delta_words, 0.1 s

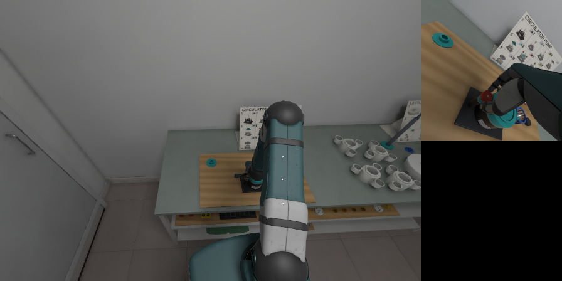R 206 867 542, 0 100 0, 15 0 99, 17, tips 15 25 125, 15 69 126, 7 45 69. Camera 1739, 0 73 68, 100 0 0

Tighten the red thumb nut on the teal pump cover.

R right 0 tipaway 0 open 1t500500499i500500500m500500502
